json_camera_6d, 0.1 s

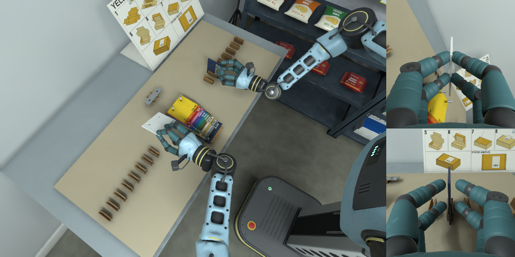R 113 -239 930, -83 -46 31, 55 -76 34, 12, tips 19 -14 131, 19 14 131, -19 14 131, -19 -14 131. L -92 10 733, -79 -46 40, 8 -72 -69, 0, tips 19 7 129, 19 -6 130, -19 -6 130, -19 6 131. Base. Camera 1674, -1 -41 -91
{"right": {"position": [0.113, -0.239, 0.930], "rotation": [-0.081, -0.455, -0.887, 0.553, -0.761, 0.340], "gripper": 0.012, "thumb": [0.019, -0.014, 0.131], "index": [0.019, 0.014, 0.131], "middle": [-0.019, 0.014, 0.131], "ring": [-0.019, -0.014, 0.131]}, "left": {"position": [-0.092, 0.010, 0.733], "rotation": [-0.605, 0.511, -0.611, 0.081, -0.724, -0.685], "gripper": 0.000, "thumb": [0.019, 0.007, 0.129], "index": [0.019, -0.006, 0.130], "middle": [-0.019, -0.006, 0.130], "ring": [-0.019, 0.006, 0.131]}, "base": [0.000, 0.000, 0.000]}

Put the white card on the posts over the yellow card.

{"right": {"position": [0.113, -0.239, 0.930], "rotation": [-0.081, -0.455, -0.887, 0.553, -0.761, 0.341], "gripper": 0.012, "thumb": [0.019, -0.014, 0.131], "index": [0.019, 0.014, 0.131], "middle": [-0.019, 0.014, 0.131], "ring": [-0.019, -0.014, 0.131]}, "left": {"position": [-0.051, -0.040, 0.765], "rotation": [-0.629, 0.671, -0.394, -0.090, -0.566, -0.820], "gripper": 0.000, "thumb": [0.019, -0.016, 0.115], "index": [0.019, 0.029, 0.103], "middle": [-0.019, 0.029, 0.102], "ring": [-0.019, -0.030, 0.101]}, "base": [0.000, 0.000, 0.000]}
